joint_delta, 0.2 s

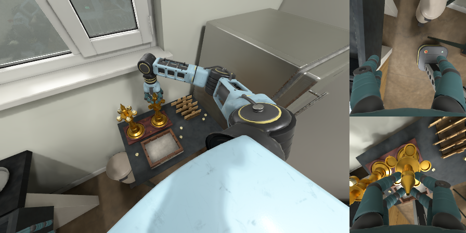R joints 60 47 -60 85 69 -94 161, 529 -283 267, 1 0 -100, -63 -78 -1, 22, tips 19 -19 131, 19 20 131, -19 12 128, -19 -12 129. L joints -26 65 12 121 63 -89 113, 338 394 210, 0 0 -100, 0 -100 0, 112, tips 19 66 131, 19 -66 131, -19 -66 131, -19 66 131. Torso joints 835. Base. Head -43 55. Camera 106 -48 765, 42 -39 -82, -68 -73 0

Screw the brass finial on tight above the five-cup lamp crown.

R502516491508511509293504t500497500i500503500m500504501r500497500 B500500500
